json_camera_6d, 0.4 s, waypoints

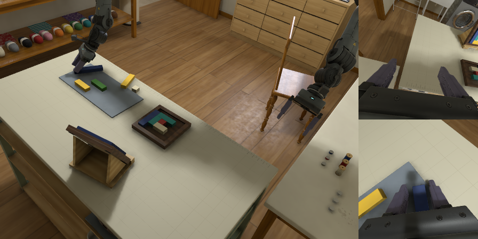R -539 -275 1536, -65 68 33, -36 -66 66, 47. L 406 16 1054, -60 80 0, -76 -57 31, 94. Base. Camera 939, 10 -73 -68
{"right": {"position": [-0.539, -0.275, 1.536], "rotation": [-0.669, -0.312, -0.674, -0.359, -0.659, 0.661], "gripper": 0.047}, "left": {"position": [0.406, 0.016, 1.054], "rotation": [-0.248, -0.188, -0.950, -0.758, -0.574, 0.311], "gripper": 0.094}, "base": [0.000, 0.000, 0.000]}

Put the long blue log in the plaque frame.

{"right": {"position": [-0.539, -0.269, 1.541], "rotation": [-0.669, -0.312, -0.675, -0.359, -0.660, 0.660], "gripper": 0.047}, "left": {"position": [0.406, 0.016, 1.055], "rotation": [-0.248, -0.188, -0.950, -0.757, -0.574, 0.311], "gripper": 0.094}, "base": [0.000, 0.000, 0.000]}
